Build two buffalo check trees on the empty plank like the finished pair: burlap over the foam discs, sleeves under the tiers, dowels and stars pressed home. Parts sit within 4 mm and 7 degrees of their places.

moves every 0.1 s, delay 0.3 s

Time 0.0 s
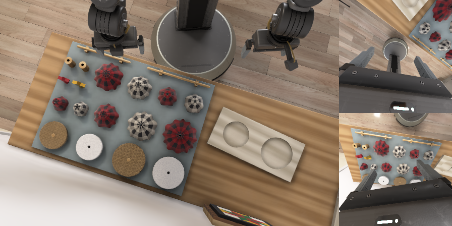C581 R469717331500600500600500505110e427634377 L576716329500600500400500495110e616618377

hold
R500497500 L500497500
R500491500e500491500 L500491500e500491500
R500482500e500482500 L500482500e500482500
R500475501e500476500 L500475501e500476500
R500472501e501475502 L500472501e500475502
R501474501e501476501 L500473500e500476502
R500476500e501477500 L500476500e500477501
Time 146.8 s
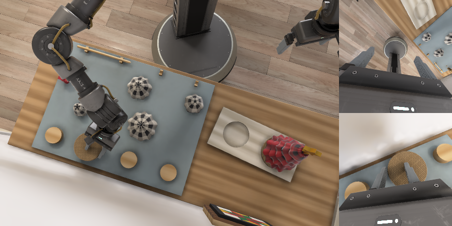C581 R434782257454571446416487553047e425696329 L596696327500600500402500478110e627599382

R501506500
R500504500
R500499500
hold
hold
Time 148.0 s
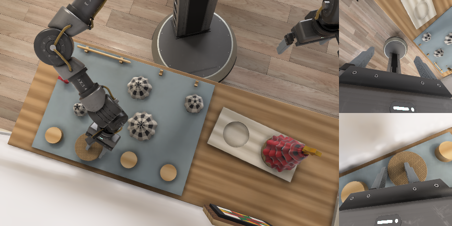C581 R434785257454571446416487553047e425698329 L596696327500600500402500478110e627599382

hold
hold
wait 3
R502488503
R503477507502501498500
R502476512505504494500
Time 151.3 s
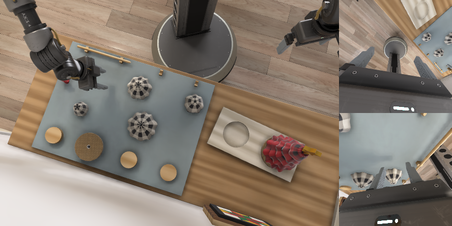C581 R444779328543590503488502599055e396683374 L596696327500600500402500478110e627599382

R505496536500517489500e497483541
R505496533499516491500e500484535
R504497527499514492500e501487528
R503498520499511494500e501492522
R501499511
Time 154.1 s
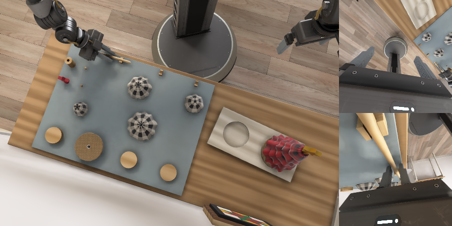C581 R448791353561577481530500595014e393679391 L596696327500600500402500478110e627599382

hold
R500486500
R500472499499499500500
R499464493496497501500
R498465486491493502500
R497474479487490503500
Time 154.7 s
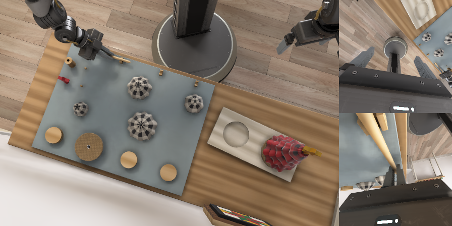C581 R448788353561577481530500595008e392678393 L596696327500600500402500478110e627599382

R496485475485488504500
R495493472484488505500
R495494472484488505500
R496493473484489506500
R496493474484489506500
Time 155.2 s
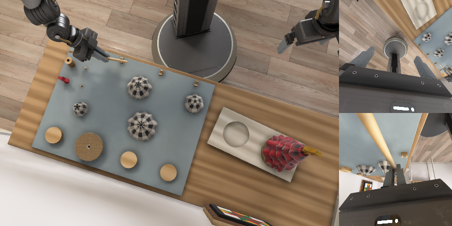C581 R446775345560576475516519597008e393672401 L596696327500600500402500478110e627599382

R496493474484489507500
R495494473484488507500
R495494473484489508500
R495494474485489508500
R495493474485489509500
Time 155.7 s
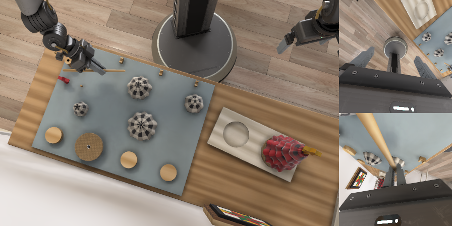C581 R444772331558574466493546588008e393673398 L596696327500600500402500478110e627599382

R496493474485489509500e500507494
R496493474485490509500
R495493474485490510500
R495493474485489511500
R495494474486489511500
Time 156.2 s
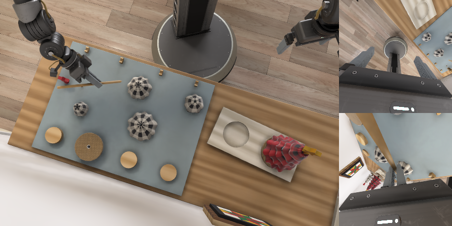C581 R441769317555572458469565570008e393675394 L596696327500600500402500478110e627599382

R495494474486490511500
R495493474486490511500
R495493474487490512500
R495493475487490512500
R495493474487490513500
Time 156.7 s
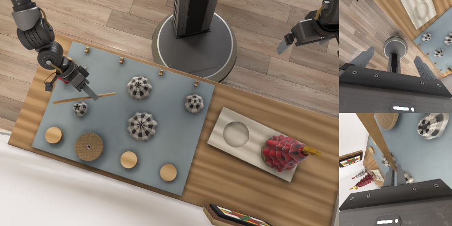C581 R439766304550570450445571544008e393677390 L596696327500600500402500478110e627599382

R495494475487491513500
R495493474488491514500
R495494475488491514500
R495493474488490515500
R495494475488490515500
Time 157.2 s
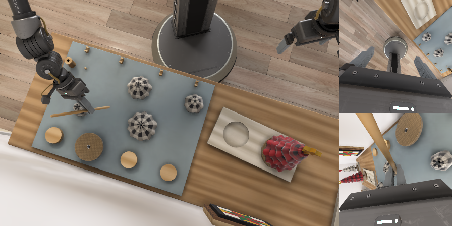C581 R436762291544569442424563517008e393679384 L596696327500600500402500478110e627599382

R495493474489491515500
R495493475490491515500
R495493474490491515500
R494493475490491516500
R495494475490491516500
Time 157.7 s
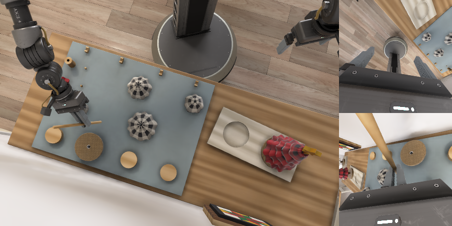C581 R433759278537567436410543493008e394681378 L596696327500600500402500478110e627599382

R495495475491491517500
R495502477492492516500
R495508479493493515500
R497517486495495510500
R499520493497498505500
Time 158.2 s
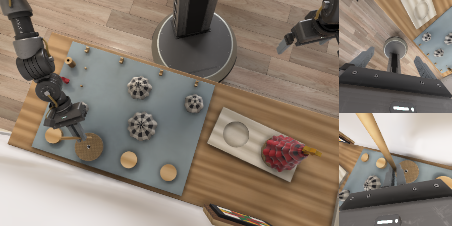C581 R430756265529565430405513472008e396684371 L596696327500600500402500478110e627599382

R499515498
hold
hold
hold
hold
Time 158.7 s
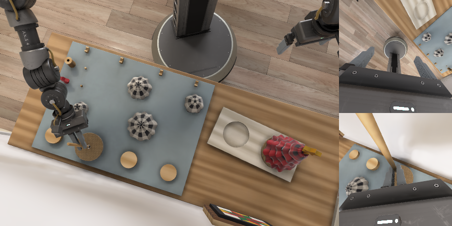C581 R429764260525564427406500467008e399688365 L596696327500600500402500478110e627599382

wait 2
R500501501500499500500
hold
R501503500
R501504500
R500506500
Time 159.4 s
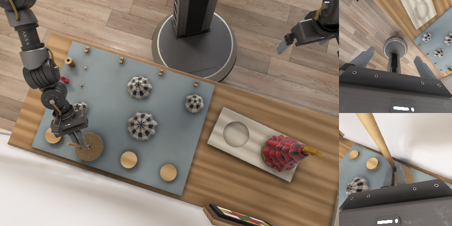C581 R429764260526564428406500466008e399688365 L596696327500600500402500478110e627599382

R500505500
R500505500
R500505500
R500505500
R501504500
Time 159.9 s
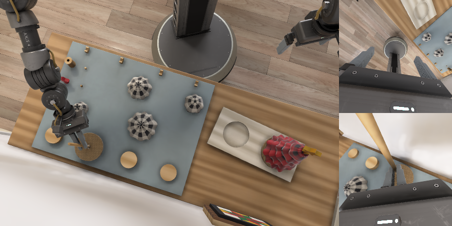C581 R429766260526564428406500466008e399689364 L596696327500600500402500478110e627599382

hold
R500501500
hold
hold
hold
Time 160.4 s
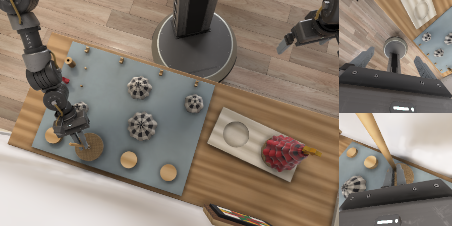C581 R429768260526564428406500466008e399690363 L596696327500600500402500478110e627599382

R500502501
R500505501
R500508500501500500500
R500511500
R500514501502500501500
R500519501503500501500
R500524501505500501500
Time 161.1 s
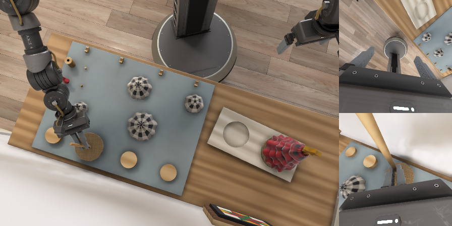C581 R429770260526564428406500466008e400691363 L596696327500600500402500478110e627599382

R499528501
hold
R500528501
hold
hold
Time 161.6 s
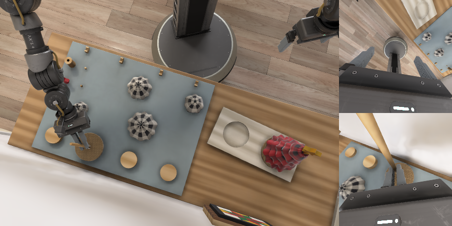C581 R429770260525563427406500467008e400691362 L597696328500600500402500478110e627599382

hold
R500514501504499501500
R500500501503499501500
R500486500
R503471501502499500500
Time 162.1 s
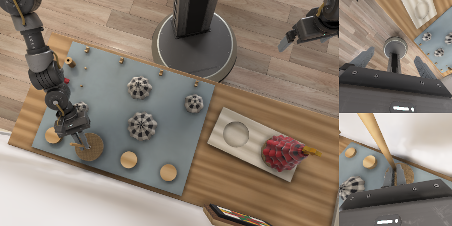C581 R429770260526563426406500467008e400692362 L597696328500600500402500478110e627599382

R514462504499498500500
R529464508499495500500
R544474509500492500500
R554484508501490499500
R559490509500489499500
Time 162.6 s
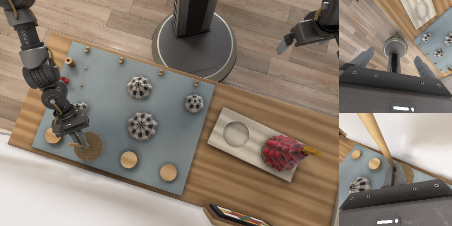C581 R432760261527564428406500465008e398688366 L596696327500600500403500478110e627599382

R560490511500488500500e505501486
R561490512500488500500e507501483
R561491513500488500500e509503480
R561495513500488500500e511506478
R560498512500488500500e513505475
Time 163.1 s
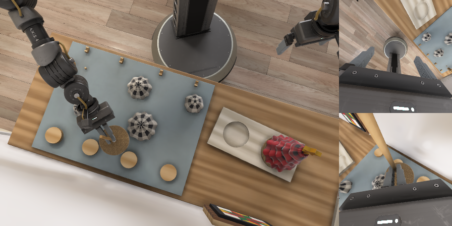C581 R460752266539564434414500448008e399687363 L595696327500600500402500478110e627599382

R561501511501489499500
R561503512501489499500
R561505513500488500500
R560507513500488500500
R560510513500488500500
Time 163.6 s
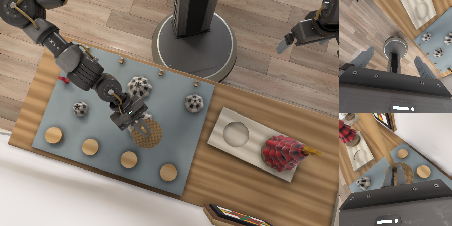C581 R490750272552564444426500433008e405689351 L596696327500600500402500478110e627599382

R559511512500489500500
R559512512500489500500e533513468
R558514512500489500500e536513469
R557514512500489500500e537515472
R554515512500490500500e538516475
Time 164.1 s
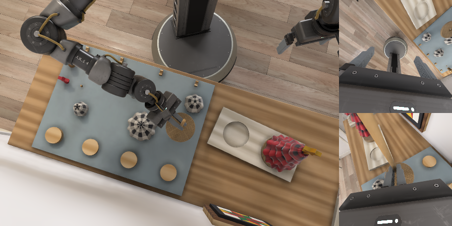C581 R521755278562564455441500419008e418696335 L596696327500600500402500478110e627599382

R545512510500492499500e532512481
R532510508500494499500e525509487
R517505504500496500500e513505493
hold
R500499501
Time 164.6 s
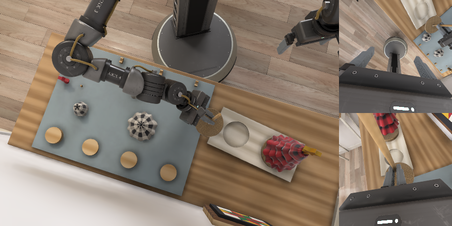C581 R547762284569564466456500410008e437703321 L596696327500600500402500478110e627599382

hold
hold
hold
hold
hold
hold
